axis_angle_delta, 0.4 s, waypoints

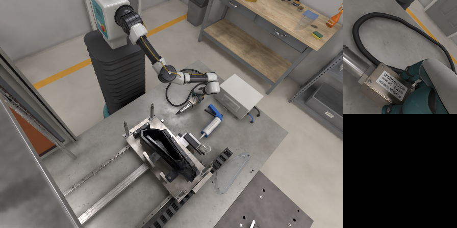R 296 -590 74, 10 -14 -98, -11 98 -15, 43, tips 24 23 127, 23 83 128, 3 80 126, -16 74 121, -21 36 63. Base. Camera -435 -1031 1182, 38 34 -86, 80 -59 11

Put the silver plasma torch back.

position: 0.2 -0.1 -2.9; rotation: -0.75 0.64 0.19 0.3; gripper: 2.8; thumb: -0.6 3.0 -0.8; index: -0.1 -1.3 -0.1; middle: 0.1 -1.0 -0.3; ring: 0.2 -0.9 -0.2; little: 0.0 0.1 0.1
base: 0.0 0.0 0.0
